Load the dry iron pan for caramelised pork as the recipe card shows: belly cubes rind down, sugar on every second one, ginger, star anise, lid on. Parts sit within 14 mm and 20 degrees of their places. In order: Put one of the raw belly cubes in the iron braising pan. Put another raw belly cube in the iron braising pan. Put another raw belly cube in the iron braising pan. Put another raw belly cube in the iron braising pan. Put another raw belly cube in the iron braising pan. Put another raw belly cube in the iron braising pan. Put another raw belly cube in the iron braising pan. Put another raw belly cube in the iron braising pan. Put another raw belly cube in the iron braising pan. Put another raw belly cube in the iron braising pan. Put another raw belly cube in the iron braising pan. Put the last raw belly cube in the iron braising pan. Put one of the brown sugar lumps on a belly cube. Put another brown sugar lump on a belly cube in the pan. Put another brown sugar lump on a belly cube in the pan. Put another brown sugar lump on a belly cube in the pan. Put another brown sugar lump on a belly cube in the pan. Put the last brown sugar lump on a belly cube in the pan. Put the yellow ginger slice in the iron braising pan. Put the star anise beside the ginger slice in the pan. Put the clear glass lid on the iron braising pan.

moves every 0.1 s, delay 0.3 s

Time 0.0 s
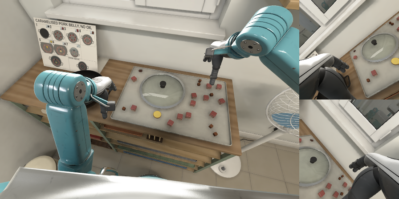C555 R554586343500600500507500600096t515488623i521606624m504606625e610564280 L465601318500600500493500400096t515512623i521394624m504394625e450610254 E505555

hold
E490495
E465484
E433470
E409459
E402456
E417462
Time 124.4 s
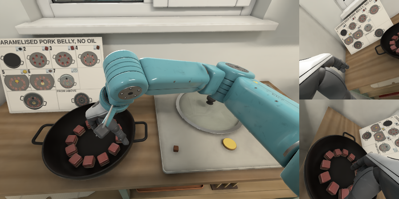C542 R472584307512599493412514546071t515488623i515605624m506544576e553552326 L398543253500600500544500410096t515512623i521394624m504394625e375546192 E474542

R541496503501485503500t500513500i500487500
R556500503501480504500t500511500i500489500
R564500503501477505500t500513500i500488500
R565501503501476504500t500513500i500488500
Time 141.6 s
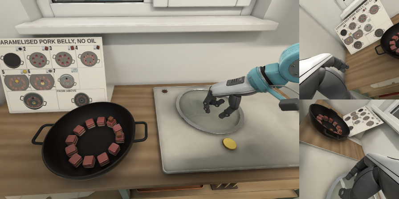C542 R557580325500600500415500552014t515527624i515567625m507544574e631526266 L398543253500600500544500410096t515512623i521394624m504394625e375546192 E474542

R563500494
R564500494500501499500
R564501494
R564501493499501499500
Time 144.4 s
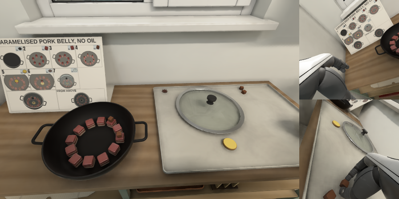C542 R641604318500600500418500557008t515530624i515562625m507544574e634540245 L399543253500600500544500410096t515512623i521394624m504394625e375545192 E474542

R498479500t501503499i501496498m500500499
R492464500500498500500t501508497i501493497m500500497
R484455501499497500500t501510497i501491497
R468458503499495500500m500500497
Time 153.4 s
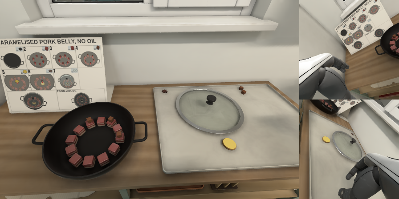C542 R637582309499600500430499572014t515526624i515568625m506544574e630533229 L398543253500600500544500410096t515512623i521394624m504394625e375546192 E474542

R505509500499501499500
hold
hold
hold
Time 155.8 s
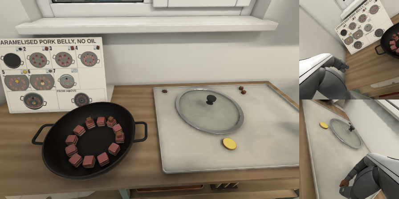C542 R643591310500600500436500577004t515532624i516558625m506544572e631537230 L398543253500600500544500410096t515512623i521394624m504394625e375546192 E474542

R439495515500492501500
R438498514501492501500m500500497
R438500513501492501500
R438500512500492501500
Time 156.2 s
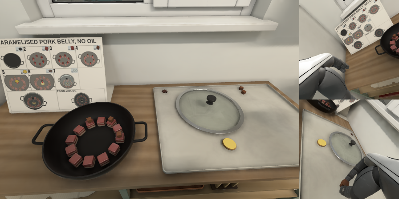C542 R621581316501600499429501570004t515532624i516558625m506544568e631531232 L398543253500600500544500410096t515512623i521394624m504394625e375546192 E474542

R438500511500492501500m500500497
R438500510500492501500
R438500509501492501500
R437500508501492501500
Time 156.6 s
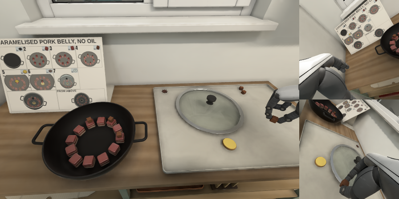C542 R594580321501600500421501561004t515532624i516558625m506544566e632528240 L398543253500600500544500410096t515512623i521394624m504394625e375546192 E474542

R437500507500492500500
R437500506500492500500
R437500505500492501500
R437500503501492501500
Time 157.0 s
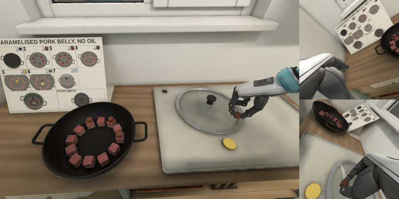C542 R568580325500600500414500552004t515532624i516558625m507544563e632527258 L398543253500600500544500410096t515512623i521394624m504394625e375546192 E474542

R437500502501492501500
R437500501500493501500
R437500500500493501500e452530558
R437500499501492500500e446523552
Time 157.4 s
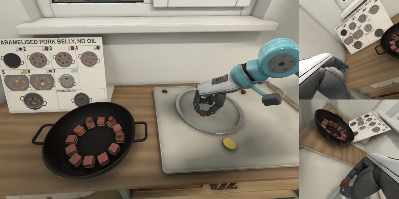C542 R541580327501600500409501541004t515532624i516558625m507544563e626536285 L398543253500600500544500410096t515512623i521394624m504394625e375546192 E474542

R437499498501492500500
R437500496500492500500
R437500495500492501500
R437500494500492501500
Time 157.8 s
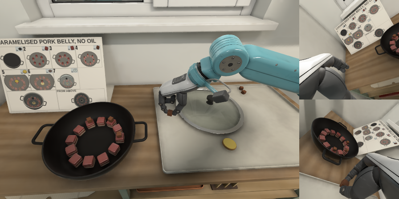C542 R514580327500600500405500531004t515532624i516558625m507544563e606549309 L398543253500600500544500410096t515512623i521394624m504394625e375545192 E474542

R437500493501492501500
R437500492501492501500e439499512
R437500491500492501500
R438501490500492501500
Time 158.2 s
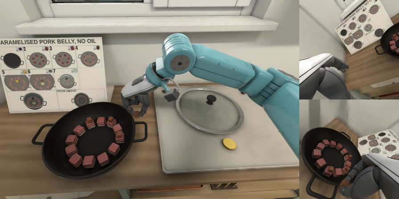C542 R487580325501600499402501519004t515532624i516558625m507544563e579555323 L398544253500600500544500410096t515512623i521394624m504394625e375546192 E474542

R439503489501492501500
R441503489501492501500
R449505489500493501500
R459507491500495501500
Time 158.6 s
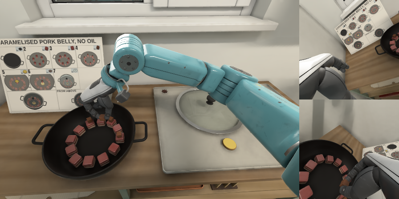C542 R460581320501600499400501508004t515532624i516558625m507544563e552554326 L398543253500600500544500410096t515512623i521394624m504394625e375546192 E474542

R472508494501497501500
R483508497501498501500
R493506499
hold
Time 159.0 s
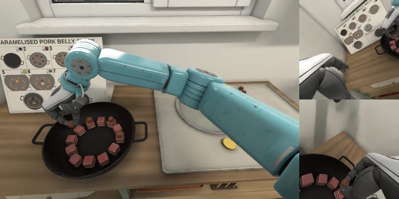C542 R439583315501600499400501498004t515532624i516558625m507544563e531553321 L398543253500600500544500410096t515512623i521394624m504394625e375546192 E474542

hold
hold
R500508500
R500517500
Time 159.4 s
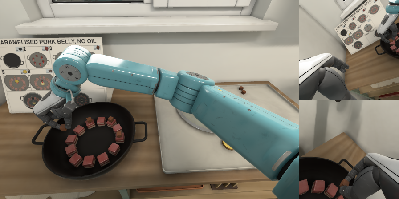C542 R434585315500600500400500496004t515532624i516558625m507544563e527554319 L398543253500600500544500410096t515512623i521394624m504394625e375546192 E474542

R500524501e503510500
R500525501e503510499
R500521500e503510499
R500514500t501508498i501494498m500501499
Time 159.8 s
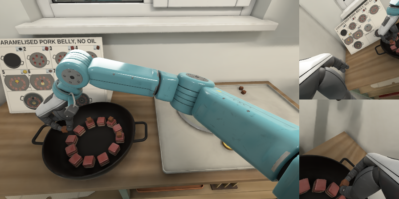C542 R434588315500600500400500496004t515532624i516558625m507544563e528556319 L398543253500600500544500410096t515512623i521394624m504394625e375546192 E474542

R500508500t500503499i500498499m500501500
Rt500499500i500501500m500499500
R500501500t500498500i500501500m500499501
R500499500t500498500i500501500
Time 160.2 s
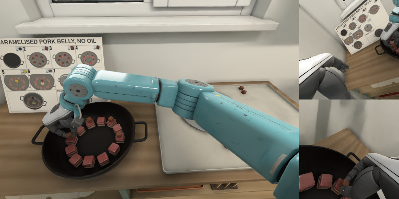C542 R434597315500600500400500496004t515532624i516558625m507545563e529560319 L399543253500600500544500410096t515512623i521394624m504394625e375545192 E474542

R500490500t500498500i500502500
R503478501500501500500t500498500i500503500
R514467505500506500500i499504500m500500502
R529463511500512500500i499504500m500498504
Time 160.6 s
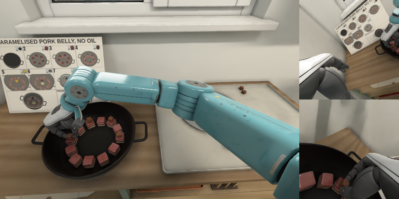C542 R434598315500600500400500496007t515530624i516560625m507544564e529560318 L399543253500600500544500410096t515512623i521394624m504394625e375545192 E474542

R544470516500519500500t500498500i499504500m500499507
R554482520500524500500i500503500m500500505
R559491522499526500500m500500503e553495509
R560497522499527499500m500500502e553496505
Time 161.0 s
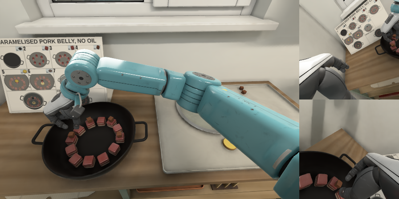C542 R440585317500600500400500505010t515528624i515564625m507543566e534555322 L399543253500600500544500410096t515512623i521394624m504394625e375545192 E474542

R561499522500527499500m500500502e552497501
R561501522500527499500m500500502
R561501523499527499500m500500502
R561501523499527499500
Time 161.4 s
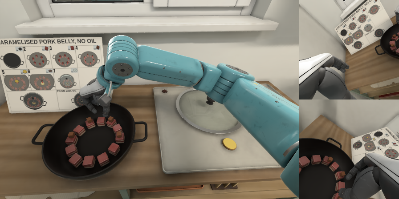C542 R464580326499600500409499541013t515527624i515567625m507543571e556553326 L398543253500600500544500410096t515512623i521394624m504394625e375546192 E474542

R561500522500527499500m499501502
R561501522500528499500
R560501523500528499500e541492484
R560501523500527499500e541490481
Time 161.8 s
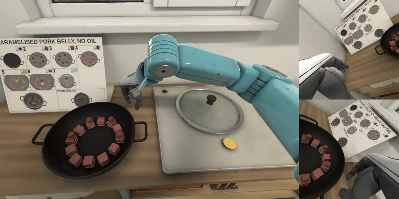C542 R490580336499600500432500573013t515527624i515567625m507542573e577553324 L398543253500600500544500410096t515512623i521394624m504394625e375545192 E474542

R560500522500527500500
R561500522499527500500
R561500522499527499500
R560501522500527499500
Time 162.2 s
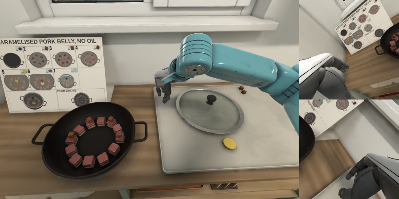C542 R515580346500600500466500594014t515527624i515568625m506543574e595550317 L398543253500600500544500410096t515512623i521394624m504394625e375545192 E474542

R560500522501527499500
R560500523500527499500
R560500523500527500500
R560500522500526500500
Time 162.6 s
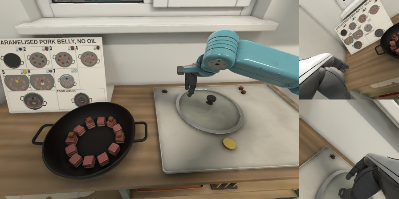C542 R541580355499600500505500600014t515527624i515568625m506543574e608547308 L398544253500600500544500410096t515512623i521394624m504394625e375546192 E474542

R560500521500526499500
R560500522500527499500
R560501523500527499500
R560502522501527499500
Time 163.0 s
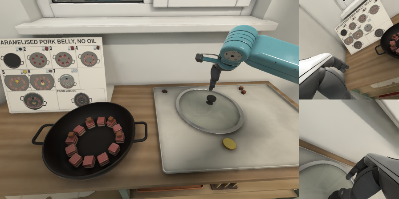C542 R567580365499600500543501590014t515527624i515568625m506543574e615545301 L398544253500600500544500410096t515512623i521394624m504394625e375546192 E474542

R559504522501526499500
R556507521500525499500e493501508
R548511518500522499500
R538514515501517499500
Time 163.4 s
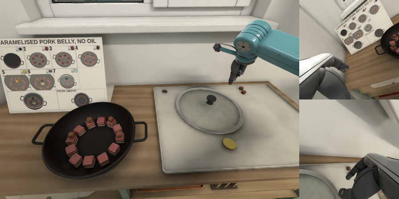C542 R593581375499600499575501566014t515527624i515568625m506543574e616544300 L398544253500600500544500410096t515512623i521394624m504394625e375546192 E474542

R524515510501511499500
R511514506501505499500
R503509503
R501503501500500500500
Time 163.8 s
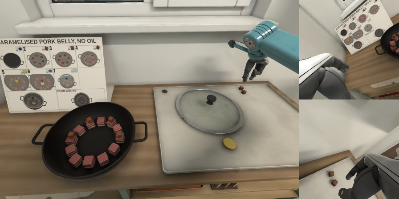C542 R614585382500600499592501538014t515527624i515568625m506543574e613545303 L398543253500600500544500410096t515512623i521394624m504394625e375545192 E474542

R500500500
hold
hold
hold
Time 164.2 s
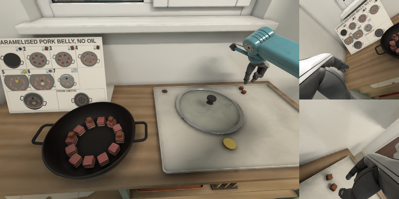C542 R617589384500600500594500534014t515527624i515568625m506543574e612546304 L398543253500600500544500410096t515512623i521394624m504394625e375546192 E474542

R501507501
R502514503
R503522504
R504527504
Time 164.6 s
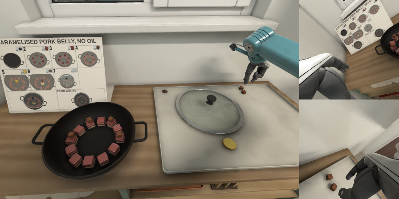C542 R617589384500600500594500534014t515527624i515568625m506543574e612546304 L398543253500600500544500410096t515512623i521394624m504394625e375546192 E474542

R504526502
R502521501t500502500i500498500
R501515501t500504500i500496500
R500511500i500496500
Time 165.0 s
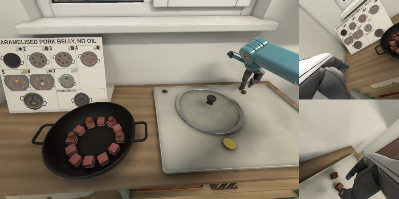C542 R618599385500600499594500534014t515527624i515568625m506543574e611549305 L398543253500600500544500410096t515512623i521394624m504394625e375545192 E474542

Rt500503500i500495500
Rt500503500i500495500
R500500500t500503500i500495500
R500499500t500503500i500495500
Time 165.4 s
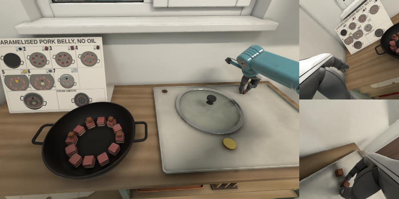C542 R619605386500600500594500534009t515530624i515564625m506543574e610551305 L398543253500600500544500410096t515512623i521394624m504394625e375545192 E474542

R500489500t501500500i500498499
R499477500t501504499i501495498m500500499
R492462496500497500500t501508498i502492497m500500497
R482453491500493500500t500510497i501491497
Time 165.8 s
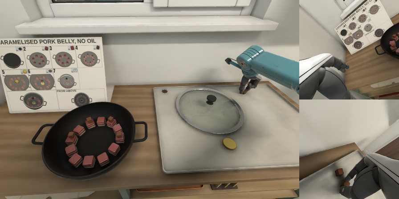C542 R619604385500600500594500534005t515532624i515560626m506543574e611551305 L398543253500600500544500410096t515512623i521394624m504394625e375545192 E474542

R468457484500488500500t500511497m500500497
R455469478500483500500m500500497
R446481473499480500500m500500497
R442490471499478500500m500500497
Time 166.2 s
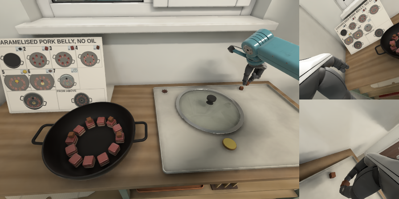C542 R613588383500600500591500541004t515532624i516559625m506544572e613547304 L398543253500600500544500410096t515512623i521394624m504394625e375545192 E474542

R441497471499477500500
R441500471499478501500m500500497
R441501471499478501500e498498503
R440501471499477501500t501510497m500500497
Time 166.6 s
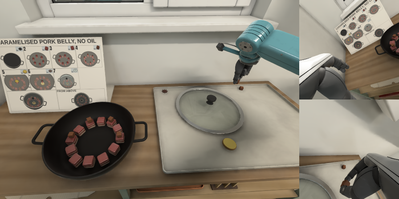C542 R591580372501600501575499566004t515533624i516559625m506544569e617544299 L398543253500600500544500410096t515512623i521394624m504394625e375546192 E474542

R440501471499477501500
R440501471499478500500m500500497
R441501471499478500500
R441501471499477501500
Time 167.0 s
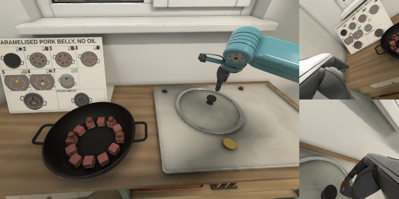C542 R566580359500600501550499587004t515533624i516559625m506544566e616544300 L398543253500600500544500410096t515512623i521394624m504394625e375546192 E474542

R441500471499477501500e472507524
R441500471499478500500e468506526
R442500471499478500500
R442500471499478501500
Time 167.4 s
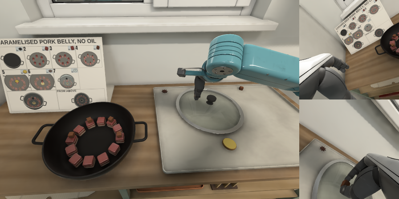C542 R541580347500600501519499598003t515533624i516559625m506544563e608548308 L398543253500600500544500410096t515512623i521394624m504394625e375545192 E474542

R442500471500478501500e457500522
R441501472500478500500e454494520
R442500472500477500500e453497516
R442500471499477501500e451501512
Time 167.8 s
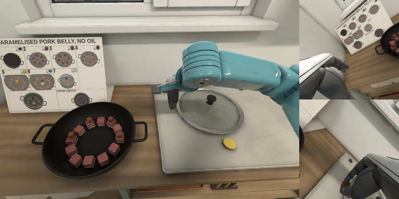C542 R516580334500600500487500599003t515533624i516559625m506544563e592550318 L398543253500600500544500410096t515512623i521394624m504394625e375545192 E474542

R442500471499478501500e450502509
R442500472500478501500e450501505
R442500472500478501500
R442501472500478501500
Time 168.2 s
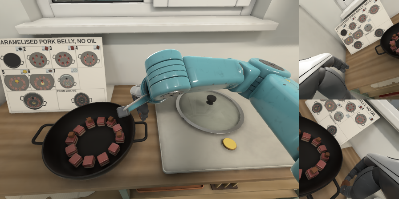C542 R491580321501600500455500589003t515533624i516559625m506544563e571549325 L398543253500600500544500410096t515512623i521394624m504394625e375545192 E474542

R443502472500478501500
R445503473500478501500
R451505476500481501500e463500491
R460507481500485501500e470500491
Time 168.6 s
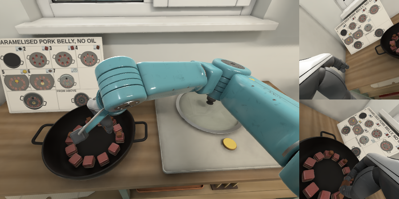C542 R467580309501600500429500570003t515533624i516559625m506544563e549550326 L399543253500600500544500410096t515512623i521394624m504394625e375545192 E474542

R473508487500490501500
R484509493499494501500
R493506498
hold
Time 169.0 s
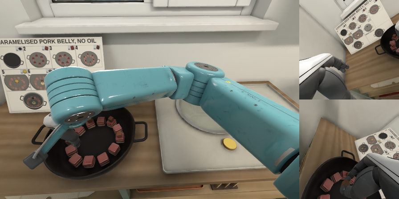C542 R448583299501600500413500550003t515533624i516559625m506544563e533550322 L399543253500600500544500410096t515512623i521394624m504394625e375545192 E474542

hold
hold
R500508500
R500517499
R501524499t502510497m500501499
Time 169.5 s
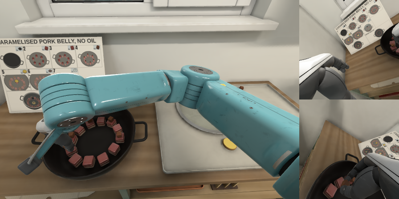C542 R445585298500600500412500547003t515533624i516559625m506544563e530551321 L399543253500600500544500410096t515512623i521394624m504394625e375545192 E474542

R501525500
R500521500
R500515500t501507498i501494498
R500508500t500502499i500498499
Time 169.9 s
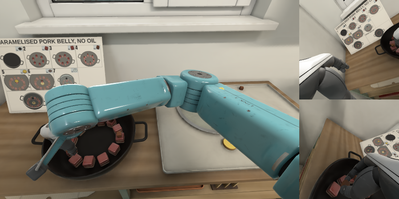C542 R445591297500600500412500547004t515533624i516559625m506544563e531555320 L399543253500600500544500410096t515512623i521394624m504394625e375545192 E474542

Rt500499500i500501500
R500501501t500499500i500501500
R500499501t500498500i500502500
R500489500t500498500i500502500
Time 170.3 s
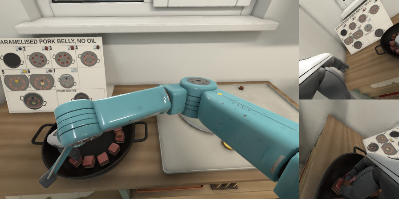C542 R445598297500600500412500547005t515533624i516560625m506545562e532559320 L399543253500600500544500410096t515512623i521394624m504394625e375545192 E474542

R502478501t500497500i500502500
R512468507501503500500t500498500i500503500m500499503e508479507
R526463517501508500500t500498500i499504500
R540470525500512501500t500498500m500499507
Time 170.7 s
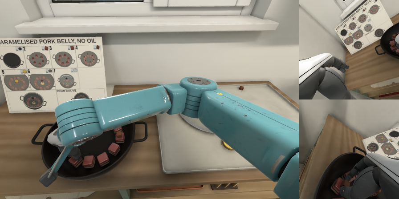C542 R445596298500600500412500547008t515530624i516562625m506545562e532558320 L399543253500600500544500410096t515512623i521394624m504394625e375545192 E474542

R549482531500514501500m500499504
R554492534501516501500i500501500m500498505
R555496534501516500500m500499504e553497505
R555499533501517500500e555497501
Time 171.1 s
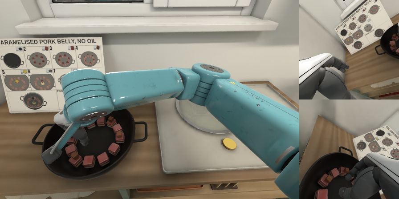C542 R455583304499600501417499555012t515528624i515566625m506544566e540551324 L398543253500600500544500410096t515512623i521394624m504394625e375546192 E474542

R556500533501517500500m500500502e555498496
R556501532501516500500m500501502e556499491
R556500532502516500500e555498487
R556500531502517500500e553496484
